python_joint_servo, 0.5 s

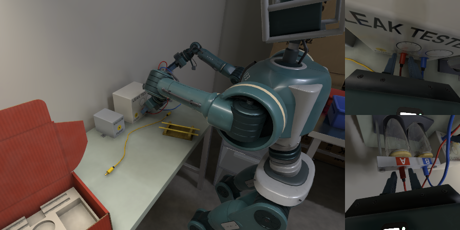R joints 57 28 -20 59 -116 71 143, 701 -271 181, 59 49 -65, -63 78 1, 31. L joints 92 -1 -125 66 -120 53 96, 634 3 50, 63 7 -77, 12 -99 1, 31. Torso joints 366. Base. Camera -79 718 671, 50 -67 -54, -79 -61 3
right.servo_j([0.991, 0.487, -0.350, 1.038, -2.020, 1.233, 2.499])
right.gripper.move(0.031)
left.servo_j([1.599, -0.013, -2.178, 1.149, -2.090, 0.924, 1.672])
left.gripper.move(0.031)
torso.move(0.366)
base.move(0.000, 0.000, 0.000)

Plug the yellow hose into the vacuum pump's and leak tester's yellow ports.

right.servo_j([0.970, 0.565, -0.328, 1.195, -2.005, 1.348, 2.571])
left.servo_j([1.702, 0.031, -2.178, 1.332, -2.073, 1.005, 1.772])
